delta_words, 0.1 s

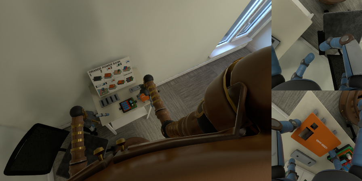R 101 1040 522, 0 100 0, -89 0 -45, 119, tips 0 -69 179, 131 0 169, 0 70 179, -129 0 171. L -368 978 231, 0 100 0, 45 0 -89, 26, tips 0 23 163, 146 0 157, 0 -23 163, -146 0 158. Base. Camera 1086, 0 87 49, 100 0 0

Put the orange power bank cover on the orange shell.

R left 18 up 23 near 9 tipaway 0 close 15t500510499i492500505m500487498r504500502 L right 0 close 1t500500500i501500500m500500500r500500500 B500500500
